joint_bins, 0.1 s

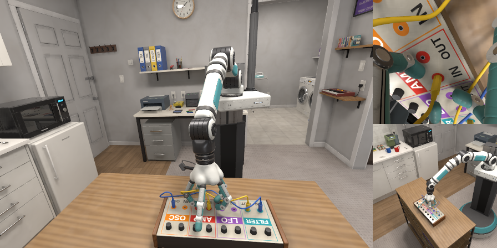R joints 27 64 61 8 44 -114, 729 -308 64, 21 1 -98, 13 99 4, 48, tips 0 -33 133, 107 -35 135, 19 25 133, -19 26 133, -109 -36 132. Torso joints 788. Base. Camera 1172 -397 505, -94 8 -33, 10 99 -7

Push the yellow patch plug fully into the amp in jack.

128 128 128 128 128 128 81 128 128 128 128 128 128 128 128 128 128 128 128 128 128 128 128 128 128 128
